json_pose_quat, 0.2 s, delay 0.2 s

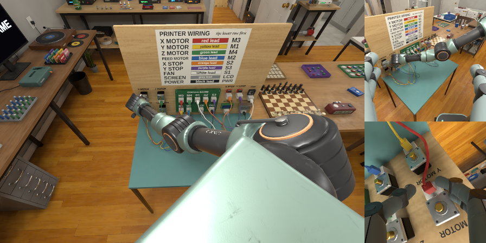R 747 -344 179, 54 -41 -73, 83 41 38, 36, tips 0 -22 146, 12 22 146, -12 42 146. L 430 129 668, 0 -96 -29, -100 0 0, 126, tips 0 75 145, 12 -74 147, -12 -74 147. Base. Camera 110 -50 861, 45 -43 -78, -68 -73 0
{"right": {"position": [0.747, -0.344, 0.179], "rotation": [0.366, 0.544, 0.755, -0.011], "gripper": 0.036, "thumb": [0.000, -0.022, 0.146], "index": [0.012, 0.022, 0.146], "middle": [-0.012, 0.042, 0.146]}, "left": {"position": [0.430, 0.129, 0.668], "rotation": [0.422, 0.568, -0.567, 0.421], "gripper": 0.126, "thumb": [0.000, 0.075, 0.145], "index": [0.012, -0.074, 0.147], "middle": [-0.012, -0.074, 0.147]}, "base": [0.000, 0.000, 0.000]}

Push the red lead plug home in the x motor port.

{"right": {"position": [0.746, -0.343, 0.179], "rotation": [0.366, 0.545, 0.755, -0.011], "gripper": 0.034, "index": [0.012, 0.020, 0.147], "middle": [-0.012, 0.037, 0.148]}, "left": {"position": [0.430, 0.129, 0.669]}}
